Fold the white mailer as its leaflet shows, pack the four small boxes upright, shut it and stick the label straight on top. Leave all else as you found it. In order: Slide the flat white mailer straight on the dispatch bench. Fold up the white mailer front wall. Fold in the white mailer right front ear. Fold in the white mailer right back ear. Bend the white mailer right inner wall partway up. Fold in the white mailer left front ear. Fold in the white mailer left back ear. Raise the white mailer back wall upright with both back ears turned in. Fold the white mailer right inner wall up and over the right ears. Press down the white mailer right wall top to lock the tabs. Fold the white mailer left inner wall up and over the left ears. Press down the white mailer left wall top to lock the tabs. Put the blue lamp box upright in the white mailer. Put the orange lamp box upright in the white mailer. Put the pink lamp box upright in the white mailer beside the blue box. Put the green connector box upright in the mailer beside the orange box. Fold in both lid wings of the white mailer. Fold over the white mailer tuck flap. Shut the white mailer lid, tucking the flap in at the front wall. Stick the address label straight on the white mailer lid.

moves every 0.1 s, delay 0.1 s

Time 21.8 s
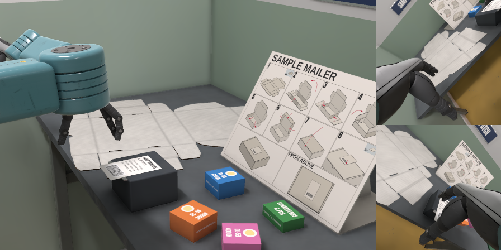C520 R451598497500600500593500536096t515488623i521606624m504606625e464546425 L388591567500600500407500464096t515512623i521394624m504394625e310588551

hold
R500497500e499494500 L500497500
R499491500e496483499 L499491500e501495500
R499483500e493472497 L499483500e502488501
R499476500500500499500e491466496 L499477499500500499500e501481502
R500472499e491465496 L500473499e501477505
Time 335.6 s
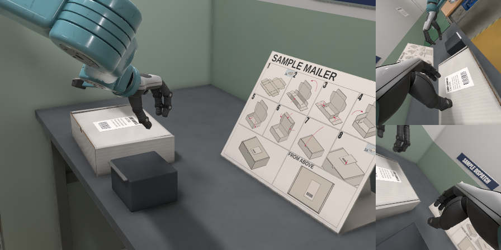C520 R485590507520594528554466577032t515524625i521570625m504570626e476525409 L448587570514599502427509568063t515492625i521414626m504414626e359523602

done
